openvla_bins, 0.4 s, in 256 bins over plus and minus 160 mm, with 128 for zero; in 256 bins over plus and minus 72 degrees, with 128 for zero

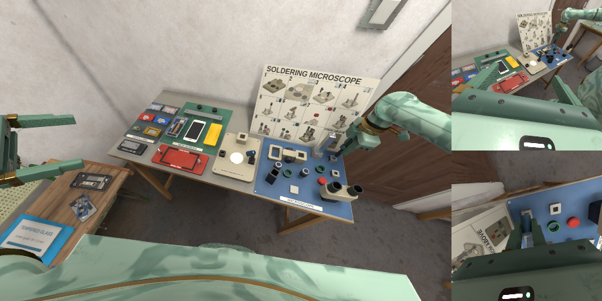R 468 -4 592, 0 56 83, -28 79 -54, 20. L -305 -20 296, 76 -22 61, 53 75 -40, 110. Base. Camera 1329, 0 -57 -82

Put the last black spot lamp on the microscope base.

83 133 89 128 128 128 0 128 128 128 128 128 128 255 128 128 128
